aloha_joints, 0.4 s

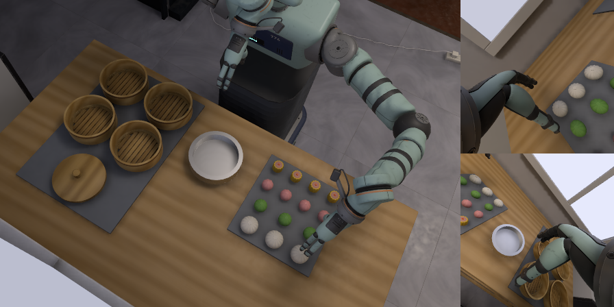R joints 155 49 -83 116 -111 106 -114, 404 17 1065, -1 -1 -100, 100 0 -1, 81, tips 13 -10 103, 18 89 104, 3 90 105. L joints 82 84 -40 79 117 -86 34, 644 401 961, -4 -10 -99, -99 16 2, 81, tips 13 10 103, 18 -89 104, 3 -90 105. Torso joints 109. Base. Camera 1006 289 1916, -41 -17 -89, -50 86 7
[1.427, 1.463, -0.699, 1.374, 2.044, -1.508, 0.594, 1.00, 0.013, 0.010, 0.103, 0.018, -0.089, 0.104, 0.003, -0.090, 0.105, 2.707, 0.849, -1.447, 2.020, -1.942, 1.854, -1.991, 1.00, 0.013, -0.010, 0.103, 0.018, 0.089, 0.104, 0.003, 0.090, 0.105, 0.109, 0.000, 0.000, 0.000]

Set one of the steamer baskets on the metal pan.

[1.574, 1.440, -0.899, 1.321, 1.979, -1.425, 0.517, 1.00, 0.013, 0.010, 0.103, 0.018, -0.089, 0.104, 0.003, -0.090, 0.105, 2.705, 0.848, -1.447, 2.020, -1.942, 1.853, -1.990, 1.00, 0.013, -0.010, 0.103, 0.018, 0.089, 0.104, 0.003, 0.090, 0.105, 0.109, 0.000, 0.000, 0.000]
